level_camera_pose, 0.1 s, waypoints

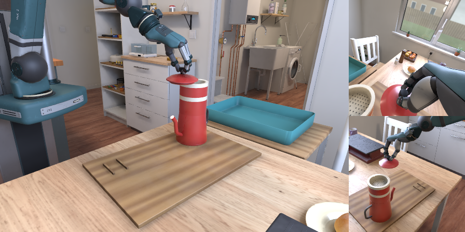R 26 114 717, 32 92 23, 70 -7 -71, 15, tips 15 30 124, 21 60 125, 4 60 124. Camera 1162, 1 35 94, 100 -2 0
R506528429532592523570493429015t500500500i500500500m500500500

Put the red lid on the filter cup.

R511523442529592526576494436001t501509498i500492498m500499500
